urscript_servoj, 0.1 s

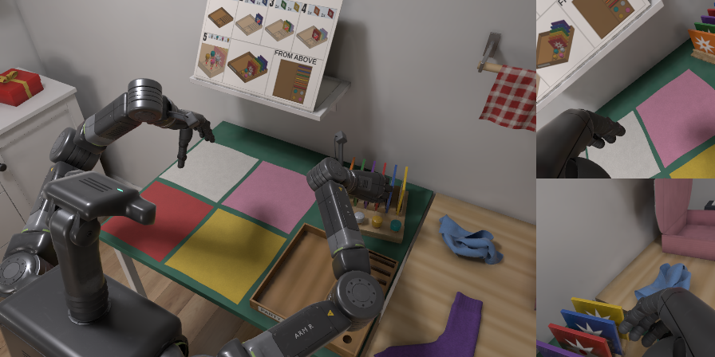R joints 99 30 -73 72 30 -84 127, 774 -260 161, 67 18 -72, 26 -96 1, 50, tips 15 12 124, 21 78 125, 4 78 125, -12 78 122, -27 88 110. L joints 117 29 -57 99 73 -113 61, 514 117 312, 0 0 -100, -100 0 0, 96, tips 15 12 123, 21 -106 124, 4 -106 125, -13 -107 122, -28 -104 102. Torso joints 151. Base. Camera -94 -475 956, 63 40 -67, 51 -86 -3
servoj([1.7224, 0.5269, -1.2746, 1.2527, 0.5208, -1.4594, 2.2136]) # right
rq_move(121) # right
set_thumb([0.015, 0.012, 0.124]) # right
set_index([0.021, 0.078, 0.125]) # right
set_middle([0.004, 0.078, 0.125]) # right
set_ring([-0.012, 0.078, 0.122]) # right
set_little([-0.027, 0.088, 0.110]) # right
servoj([2.0497, 0.5037, -0.9977, 1.7222, 1.2720, -1.9804, 1.0586]) # left
rq_move(0) # left
set_thumb([0.015, 0.012, 0.123]) # left
set_index([0.021, -0.106, 0.124]) # left
set_middle([0.004, -0.106, 0.125]) # left
set_ring([-0.013, -0.107, 0.122]) # left
set_little([-0.028, -0.104, 0.102]) # left
set_torso([0.151])
set_base([0.000, 0.000, 0.0000])

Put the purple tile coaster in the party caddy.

servoj([1.7187, 0.4947, -1.2753, 1.2016, 0.5052, -1.4538, 2.2311]) # right
rq_move(143) # right
set_thumb([0.015, 0.017, 0.124]) # right
set_index([0.021, 0.074, 0.125]) # right
set_middle([0.004, 0.074, 0.125]) # right
set_ring([-0.012, 0.075, 0.122]) # right
set_little([-0.028, 0.090, 0.109]) # right
set_base([0.000, 0.000, 0.0001])
